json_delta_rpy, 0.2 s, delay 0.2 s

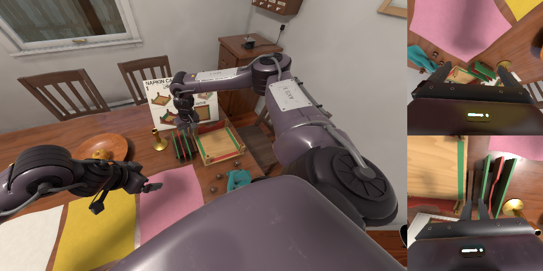R 538 -221 115, 0 0 -100, 4 100 0, 15. L 389 30 184, 17 -39 -91, 92 39 0, 110. Base. Head -33 52. Camera 119 -41 674, 51 -33 -79, -54 -84 0

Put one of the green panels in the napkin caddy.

{"right": {"position": {"x": -1.4, "y": 7.8, "z": -14.9}, "rotation": {"roll": 0.4, "pitch": -0.2, "yaw": -3.1}}, "left": {"position": {"x": 0.0, "y": 0.3, "z": 0.0}}}
